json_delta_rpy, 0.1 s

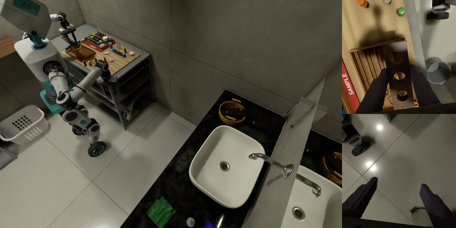R 278 -470 1033, 0 1 -100, 74 -67 0, 87. L 368 376 1014, 0 4 -100, -99 -10 0, 43. Base. Camera -34 -1420 2007, 42 43 -80, 73 -68 1

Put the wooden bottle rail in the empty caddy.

{"left": {"position": {"x": -0.7, "y": 3.8, "z": -23.0}, "rotation": {"roll": 0.1, "pitch": 0.0, "yaw": 0.8}, "grip": 0.26}}
